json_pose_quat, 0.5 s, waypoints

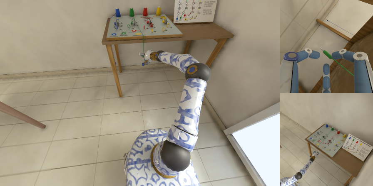R 828 10 624, 82 31 -48, 45 16 88, 34, tips 0 -27 133, 21 12 133, -21 12 133. Base. Head -6 51. Camera 15 142 1125, 62 -7 -78, -11 -99 0
{"arm": {"position": [0.828, 0.010, 0.624], "rotation": [0.288, 0.490, 0.705, 0.423], "gripper": 0.034, "thumb": [0.000, -0.027, 0.133], "index": [0.021, 0.012, 0.133], "middle": [-0.021, 0.012, 0.133]}, "base": [0.000, 0.000, 0.000], "head": [-0.113, 0.897]}

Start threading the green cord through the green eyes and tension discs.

{"arm": {"position": [0.829, 0.013, 0.640], "rotation": [0.288, 0.507, 0.705, 0.404], "gripper": 0.028, "thumb": [0.000, -0.024, 0.131], "index": [0.018, 0.010, 0.131], "middle": [-0.018, 0.010, 0.131]}, "head": [-0.111, 0.897]}
